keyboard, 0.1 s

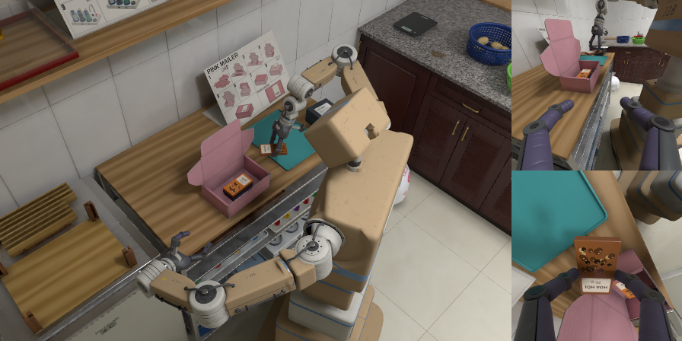R 69 1361 1336, -30 95 -2, 7 1 -100, 50, tips 0 -34 146, 0 33 146. L -188 1317 874, 49 31 82, 86 0 -51, 70, tips 0 44 146, 0 -43 147. Base. Camera 1484, 0 75 67, 100 0 0

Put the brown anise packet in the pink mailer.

R> a19 r1 s17 q6 x15 L> x1
